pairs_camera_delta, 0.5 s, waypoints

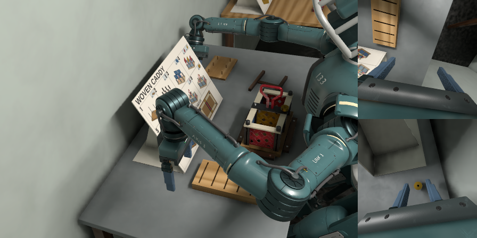R 51 -188 1639, -13 98 14, -93 -17 31, 42. L 2 129 1009, 8 77 63, -36 61 -70, 110. Base. Camera 954, -8 -77 -63

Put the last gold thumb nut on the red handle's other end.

R: position x=+4 y=+29 z=+20 rotation rx=-0.3 ry=-3.2 rz=-2.5 | base forward=+0 left=+0 turn_left=+0.0
